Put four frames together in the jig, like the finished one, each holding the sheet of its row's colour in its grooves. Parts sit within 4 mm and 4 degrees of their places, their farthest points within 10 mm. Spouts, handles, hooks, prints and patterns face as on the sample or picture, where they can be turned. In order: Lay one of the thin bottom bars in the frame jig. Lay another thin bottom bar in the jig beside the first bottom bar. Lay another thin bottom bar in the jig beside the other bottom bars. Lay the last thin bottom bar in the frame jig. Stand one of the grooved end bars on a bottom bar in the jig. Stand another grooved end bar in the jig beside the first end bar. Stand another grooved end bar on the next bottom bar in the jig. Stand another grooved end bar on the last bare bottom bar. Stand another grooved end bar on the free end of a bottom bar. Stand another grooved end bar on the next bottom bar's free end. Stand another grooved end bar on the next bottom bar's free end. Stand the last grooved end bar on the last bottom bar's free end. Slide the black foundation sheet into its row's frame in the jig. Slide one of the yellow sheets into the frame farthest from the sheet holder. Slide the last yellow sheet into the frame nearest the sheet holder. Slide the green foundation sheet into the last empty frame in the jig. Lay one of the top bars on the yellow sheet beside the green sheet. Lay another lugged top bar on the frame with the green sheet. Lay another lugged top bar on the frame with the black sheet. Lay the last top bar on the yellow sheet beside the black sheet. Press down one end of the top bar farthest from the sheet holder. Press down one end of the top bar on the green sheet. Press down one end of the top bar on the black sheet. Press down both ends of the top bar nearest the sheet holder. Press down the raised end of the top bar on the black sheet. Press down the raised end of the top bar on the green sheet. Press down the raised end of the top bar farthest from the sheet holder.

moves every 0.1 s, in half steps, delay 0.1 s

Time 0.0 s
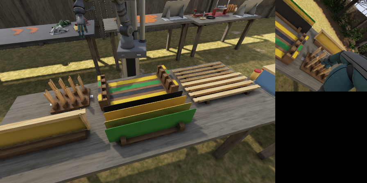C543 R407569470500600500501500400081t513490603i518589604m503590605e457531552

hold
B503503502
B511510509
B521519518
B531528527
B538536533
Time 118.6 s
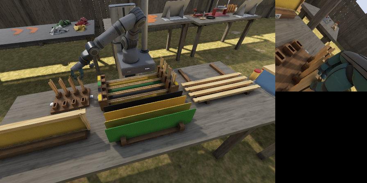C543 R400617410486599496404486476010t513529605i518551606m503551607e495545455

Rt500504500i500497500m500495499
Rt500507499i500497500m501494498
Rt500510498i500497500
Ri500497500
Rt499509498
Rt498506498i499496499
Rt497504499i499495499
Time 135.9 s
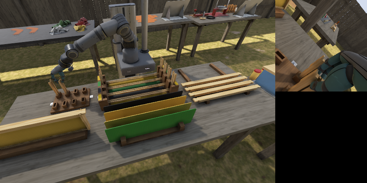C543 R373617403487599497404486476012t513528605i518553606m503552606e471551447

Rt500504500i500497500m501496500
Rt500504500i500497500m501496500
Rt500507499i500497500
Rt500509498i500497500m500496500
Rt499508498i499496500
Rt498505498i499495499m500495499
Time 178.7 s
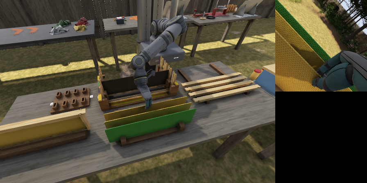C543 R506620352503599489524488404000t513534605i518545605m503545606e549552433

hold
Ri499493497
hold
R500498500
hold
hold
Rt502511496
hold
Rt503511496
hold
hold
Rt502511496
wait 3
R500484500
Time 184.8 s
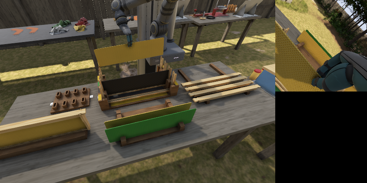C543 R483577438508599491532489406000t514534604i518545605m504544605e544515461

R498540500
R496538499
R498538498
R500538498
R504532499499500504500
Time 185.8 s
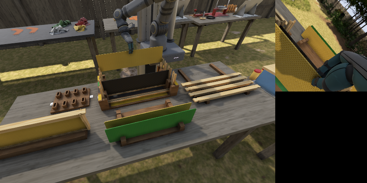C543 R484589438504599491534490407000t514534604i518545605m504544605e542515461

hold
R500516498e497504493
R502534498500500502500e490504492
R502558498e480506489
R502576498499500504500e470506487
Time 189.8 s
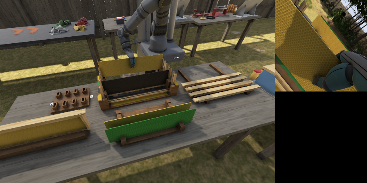C543 R484614438501599490534490407000t513536604i518547606m504546607e531520454

R500472500m500496498
Rt502509497
R498488500
hold
R500492500m500497499
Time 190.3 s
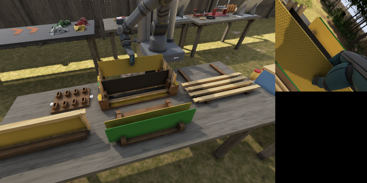C543 R484610438501599490534490407000t514536604i518547606m504546607e533518456

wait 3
Rt499506498i500495498m500494497
Rt500513495i499490496m500492496
Rt501520491i499486494m500490495
R500496500
R500490500
R498484500
R498478500
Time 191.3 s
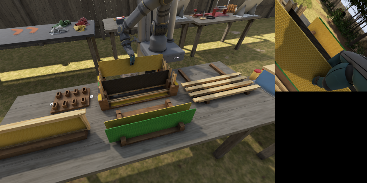C543 R484609438501599490534490407000t514536604i517546605m503545607e533517457

R498472500
R500470500
R500472500
R500478500e510500502
R500480500e509504498
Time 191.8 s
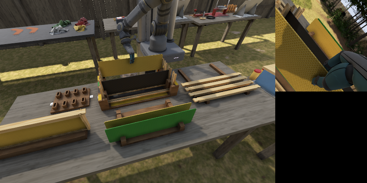C543 R484606438501599490534490407000t514536605i517546605m503544607e535516459

Re507504497
hold
hold
hold
Rt502529483i499482491m501489493
Rt503534478i499478488m502487492
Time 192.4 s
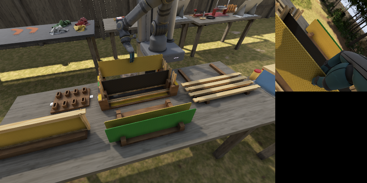C543 R484604438501599490534490407000t514536605i517546605m503544606e536516458

Rt503535478i499477488m502486492
hold
R500488500m503486492
R500484502t503535477
R499482504
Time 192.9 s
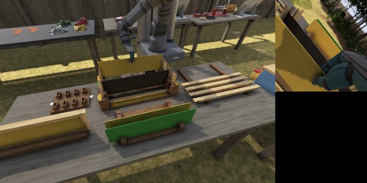C543 R484604438501599490534490407000t514536604i517545605m504544606e536516458

R499478504t504535478i499477487
R499474504
R499472506
hold
hold
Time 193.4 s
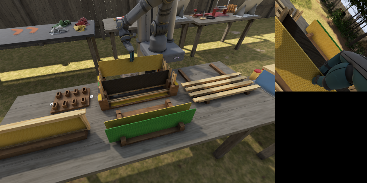C543 R484602439501600490534490407000t515537604i517546606m504545607e537516459

hold
hold
hold
hold
R500498498502498498500
R498494498504498499500
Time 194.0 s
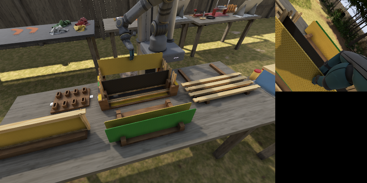C543 R484600439501599490534490407000t515537604i517546606m504544607e538515460

R498492498506498499500
R498492498506498499500
R498494498504498499500
hold
hold
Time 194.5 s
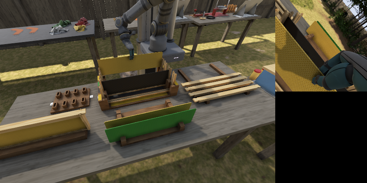C543 R484599439502600493536493407000t515537604i517546606m504544607e538516459

R500498500
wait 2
R502500498500500498500
R502504498
R502510498
R502516498500500498500
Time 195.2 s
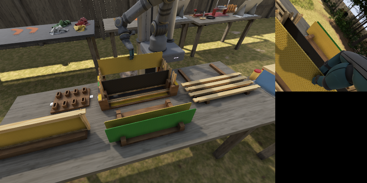C543 R484599439503600493536493407000t515537604i517546606m504544607e538516459

R502516500
hold
R502504500
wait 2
R502496498
R502492498
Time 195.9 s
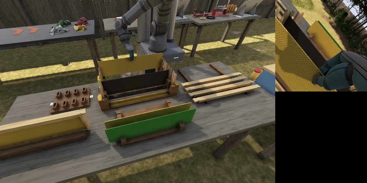C543 R484602439503600493536492407000t515537604i517546606m504544607e536516458

R502490498
R502488498
R502486498500502500500
R502486498
R502486498
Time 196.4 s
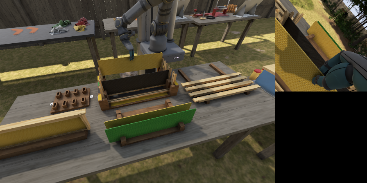C543 R484600439503600493536492407000t515537604i517546606m504544607e537516459

R500488498
hold
R500502498
hold
hold
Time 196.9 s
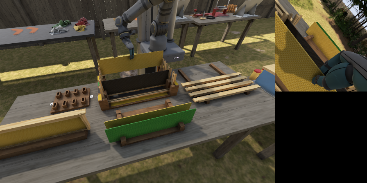C543 R484598439503600493536492407000t515537604i517546606m504544607e539515460

hold
hold
R500500500498500500500
R500498500494498501500
R502498502492498500500
R502498502492498500500
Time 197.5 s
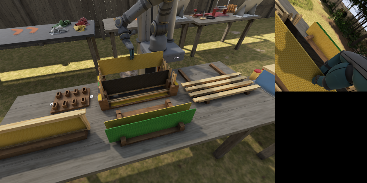C543 R485599439503600492536491407000t515537604i517546606m504544607e538515460

R500498500494498501500
R500498500
hold
hold
hold
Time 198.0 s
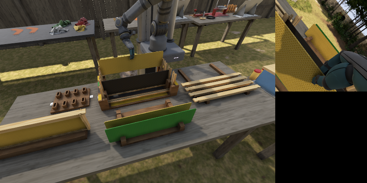C543 R485599439503599488537488408000t515537604i517546606m504544606e537514461

R500502498498500500500
R498504498
R498506498498498500500
R498508498498498500500
R498508498
R498508498498498500500
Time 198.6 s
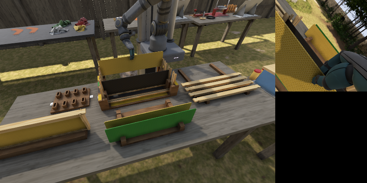C543 R485600439503599487538487408000t515537604i517546606m504544606e536514461

R499508496
R501510496
R500508498
R500508500
hold
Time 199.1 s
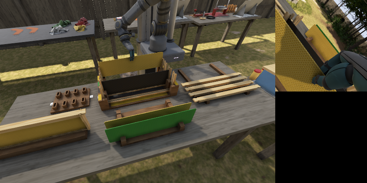C543 R484601439504599486539486409000t515537604i517546606m504544606e534515461

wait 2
R500502498
hold
R500500498
R500494498
R502486500498500502500
R502480500
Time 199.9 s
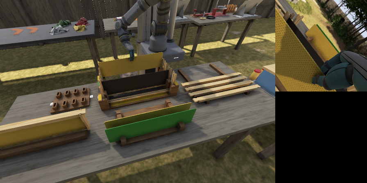C543 R484601439504599486539486409000t515537604i517546606m504544606e534515461

R502474502496500501500e512494509
R502472502496498501500
R502476500
R502482500
R500490500498500500500
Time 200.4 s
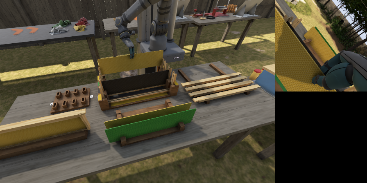C543 R485597439503599484539484409000t515537604i517546606m504544606e536514462

hold
Rt502534478i498476486m501487492
hold
hold
R498502498
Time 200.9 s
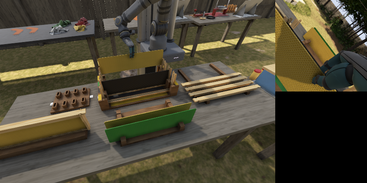C543 R485596439503598483539483410000t515537604i518546606m501544606e536513463

R497504497
R497508497
R497512497
R498518498
R498522500
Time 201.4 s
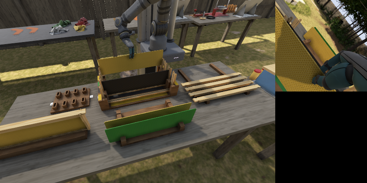C543 R484598439503598483539483410000t515537604i518546606m501544606e535513463

R500520500
hold
hold
hold
hold
R500492498t500531481i498477487
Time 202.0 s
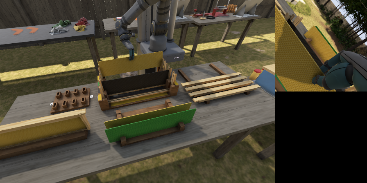C543 R484600439503598483539483410000t515537604i518546606m501544606e533514462

R502484498500500502500t499527485i498481490m503489494
R503478497497498503500t498523488i499483492m503490495
R502476498t498521490i499485493m503491496
R502482498t498519491i499486493
R502488498500500502500t498517492i501487494m503491495
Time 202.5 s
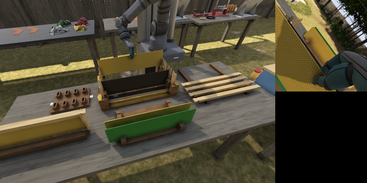C543 R485597439502598482540483410000t514537604i516546606m501544607e535513464

Rt498516493m502492496
R500498498t498515493i501488495m502493496
hold
hold
Rt499510496i499493497
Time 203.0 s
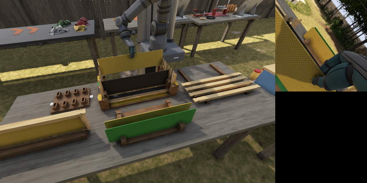C543 R485597439501598482540483410000t514536604i519546605m504544607e536513464

hold
Rm500494497
Rt498511496
hold
Rt497511496
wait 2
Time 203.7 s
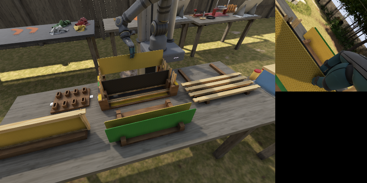C543 R485597439501598482540483410000t515536605i518547605m503544607e536513464

hold
hold
R500498500
R500498502500502500500
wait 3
R500498500
R500498502
R498500502500502500500
